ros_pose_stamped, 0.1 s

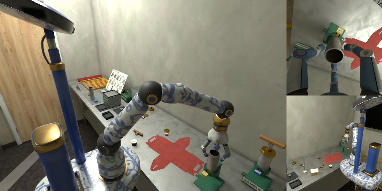R 470 -308 215, 0 0 -100, 5 100 0, 58, tips 0 -37 147, 32 19 147, -32 18 147. Base. Camera -139 -575 789, 53 75 -40, 81 -59 -2
pose: {position: {x: 0.4698, y: -0.3082, z: 0.2145}, orientation: {x: 0.025, y: 1.000, z: 0.000, w: 0.000}}
gripper: {position: 0.0583}
thumb: {thumb_x: 0.0000, thumb_y: -0.0371, thumb_z: 0.1465}
index: {index_x: 0.0323, index_y: 0.0186, index_z: 0.1467}
middle: {middle_x: -0.0322, middle_y: 0.0185, middle_z: 0.1465}
base: {forward: 0.0000, left: 0.0000, turn_left: 0.000}

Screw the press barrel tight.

pose: {position: {x: 0.4695, y: -0.3083, z: 0.2139}, orientation: {x: -0.216, y: 0.976, z: 0.001, w: 0.000}}
gripper: {position: 0.0572}
thumb: {thumb_x: 0.0000, thumb_y: -0.0357, thumb_z: 0.1465}
index: {index_x: 0.0308, index_y: 0.0182, index_z: 0.1467}
middle: {middle_x: -0.0321, middle_y: 0.0184, middle_z: 0.1465}
base: {forward: -0.0002, left: -0.0001, turn_left: 0.000}
